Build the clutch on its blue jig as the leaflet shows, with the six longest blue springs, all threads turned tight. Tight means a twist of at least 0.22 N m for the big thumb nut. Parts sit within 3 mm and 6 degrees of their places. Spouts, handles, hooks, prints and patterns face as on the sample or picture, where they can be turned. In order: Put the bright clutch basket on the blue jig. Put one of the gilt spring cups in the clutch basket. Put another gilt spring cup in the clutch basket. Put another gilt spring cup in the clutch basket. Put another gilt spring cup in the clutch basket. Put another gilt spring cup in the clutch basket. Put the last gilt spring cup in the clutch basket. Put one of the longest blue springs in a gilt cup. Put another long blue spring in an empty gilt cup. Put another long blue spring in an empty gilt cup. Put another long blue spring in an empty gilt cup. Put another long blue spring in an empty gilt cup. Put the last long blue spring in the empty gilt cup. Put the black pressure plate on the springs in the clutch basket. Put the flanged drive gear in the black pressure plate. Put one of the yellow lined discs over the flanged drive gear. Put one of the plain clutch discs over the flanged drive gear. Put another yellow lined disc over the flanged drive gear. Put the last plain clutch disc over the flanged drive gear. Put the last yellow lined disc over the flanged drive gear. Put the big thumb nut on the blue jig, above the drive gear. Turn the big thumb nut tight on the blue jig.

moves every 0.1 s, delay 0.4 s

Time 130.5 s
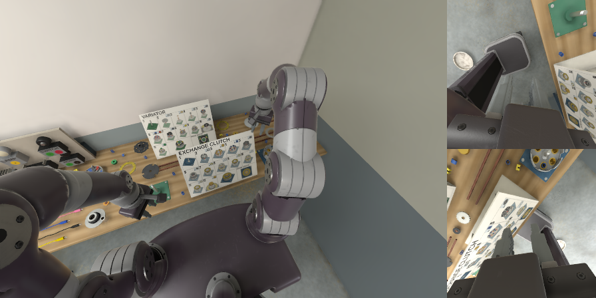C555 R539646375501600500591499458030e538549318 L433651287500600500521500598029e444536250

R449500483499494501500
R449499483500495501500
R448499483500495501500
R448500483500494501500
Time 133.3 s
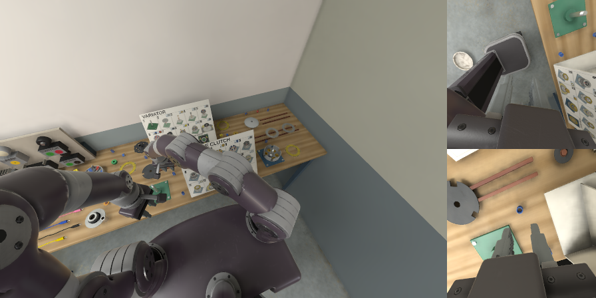C555 R426703354499599513599499514030e472598316 L433651287500600500521500598029e445536249

hold
R501501500
R500511502
R498521504
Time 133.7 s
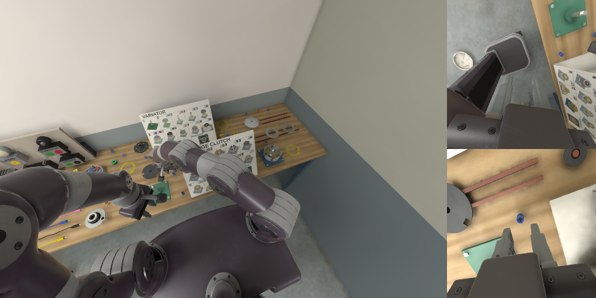C555 R426711356498599515599500516030e471608317 L433651287500600500521500598029e445536249

R499522503
R500517501
R500514500501500501500
R501511499
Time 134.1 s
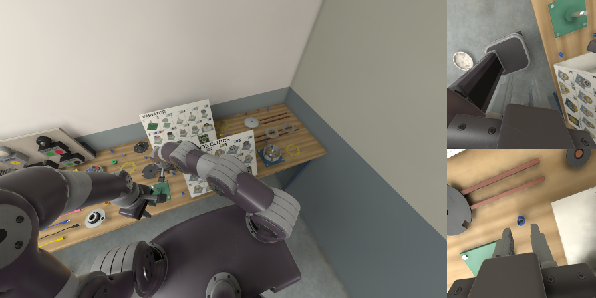C555 R425714356498599515599500516030e471610318 L433651287500600500521500598029e444536250

R501505500
hold
hold
R501499499500500500476
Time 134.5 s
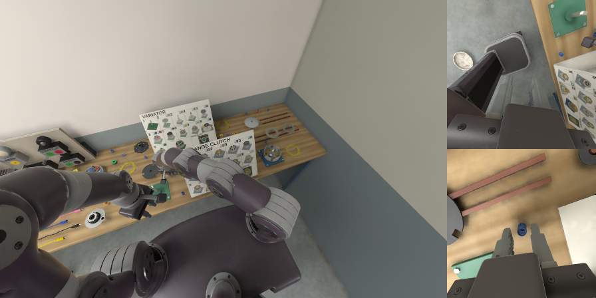C555 R425723357497599516599500516030e471621318 L433651287500600500521500598029e445536249

hold
hold
hold
hold
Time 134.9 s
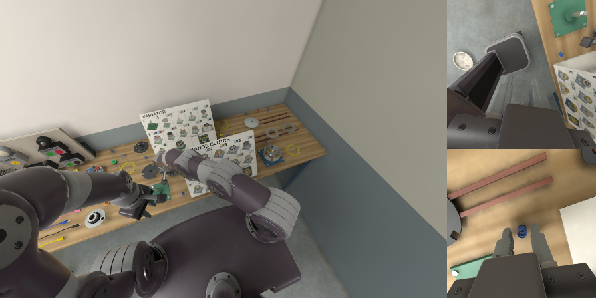C555 R425723357497599516599500516028e471622318 L433651287500600500521500598029e444536249

hold
hold
hold
R502499500
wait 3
R502491499
R502481499
R502470498500499500500
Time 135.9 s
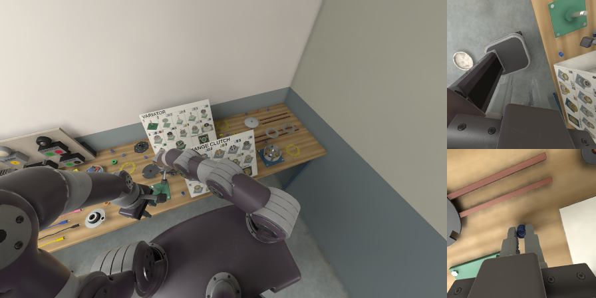C555 R425723357497599516599500516014e472622318 L433651287500600500521500598029e444536249

R502462496
R502454491
R503449487
R504448485499499499500
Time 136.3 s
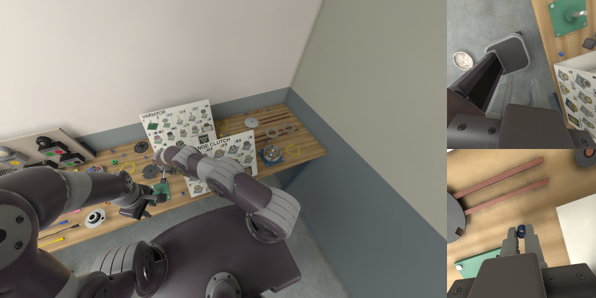C555 R426718357497599516599500517014e471617318 L433651287500600500521500598029e445536249

R504448483
R504449482500499499500
R504449481
R504449481499499499500
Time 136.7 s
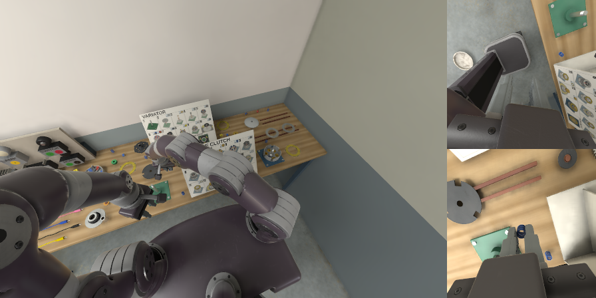C555 R426697353496599516598501518014e472598316 L433651287500600500521500598029e444536249

R504449481
R507448483499499500500
R512449485
R523454491
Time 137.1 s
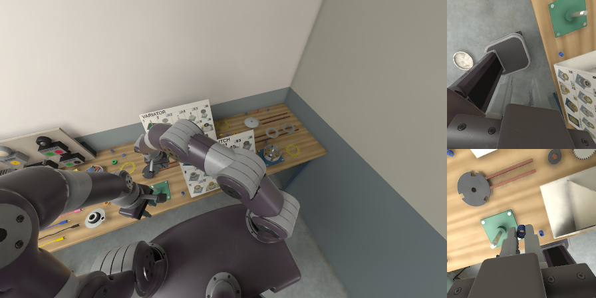C555 R427673345497599516598500520014e478574308 L433651287500600500521500598029e444536250

R534461499500499499500
R543473507
R548484514499499499500
R550493518
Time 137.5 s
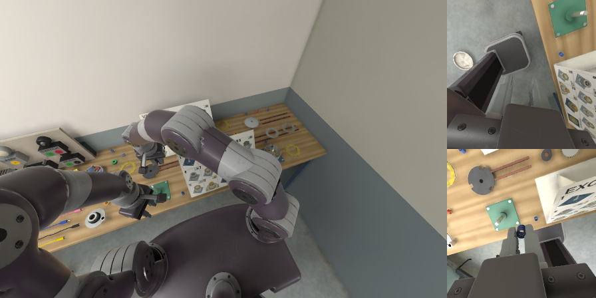C555 R432651340496599516598501521014e487558301 L433651287500600500521500598029e445536250

R551498520500499499500
R551500521
R550499521
R550499520501499499500
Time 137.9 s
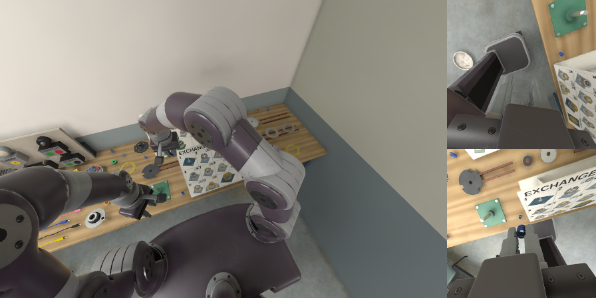C555 R451643345496599515597501522014e501548301 L433651287500600500521500598029e444536250

R550500520
R550500520
R550499521500499499500
R550499521
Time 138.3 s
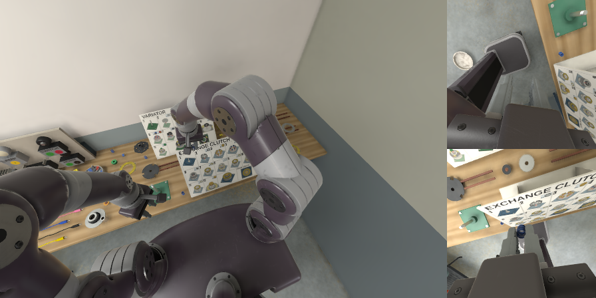C555 R473643354496599516597501524014e512544302 L433651287500600500521500598029e444536250

R549499521
R549499521501499500500
R550500521
R550499521
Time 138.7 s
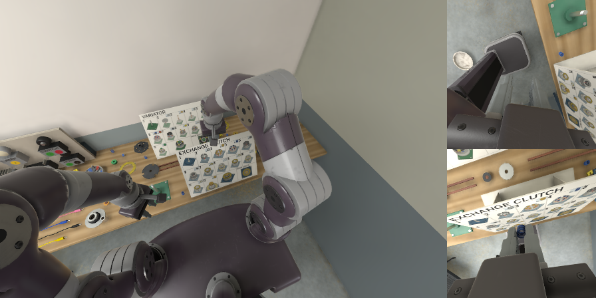C555 R492643362495599515597501525014e519543303 L433651287500600500521500598029e444536250

R550499521
R550499521500499499500
R550499521
R549499521501499499500
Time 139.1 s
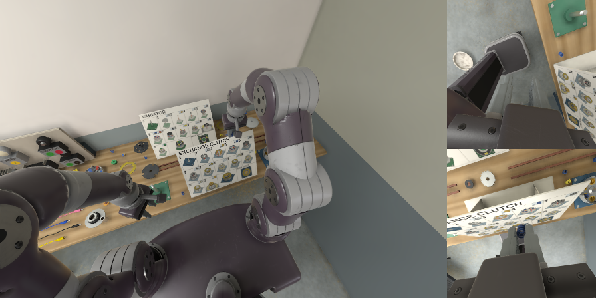C555 R516643372495599515597501526014e529544308 L433651287500600500521500598029e444536250

R549499521
R549499521501499499500
R550500521
R550502521501499499500
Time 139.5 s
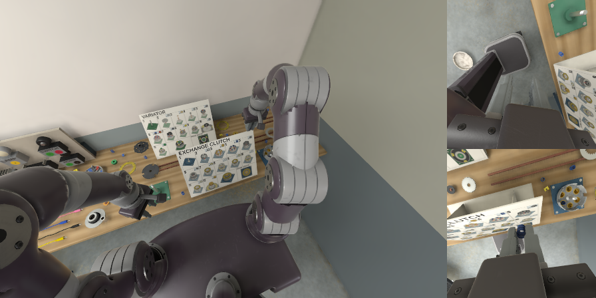C555 R535643380494599515596501527014e535545313 L433651287500600500521500598029e444536249

R548507520
R544517519
R538528516501499499500
R527540511
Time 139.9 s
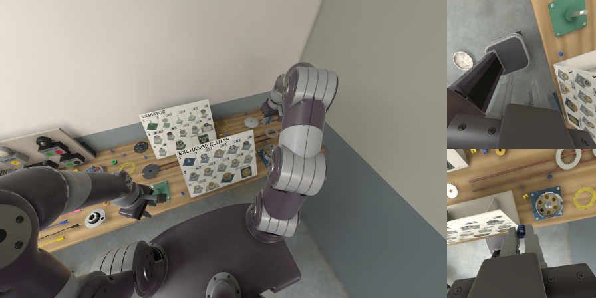C555 R557644389494599515596501529014e545550320 L433651287500600500521500598029e444536249

R517547507501499499500
R508550503
R502552501
R500553500501499499500
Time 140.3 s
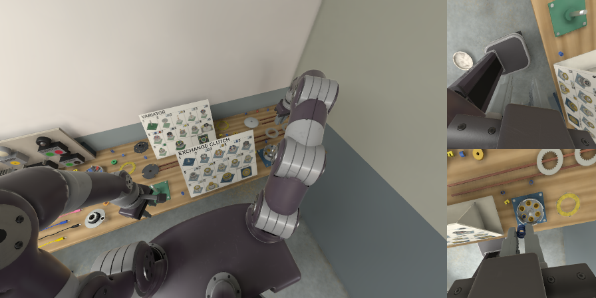C555 R575653396494599515595501530014e555561329 L433651287500600500521500598029e444536249

R499553500
R499553500
R500552500501499500500
R500546499
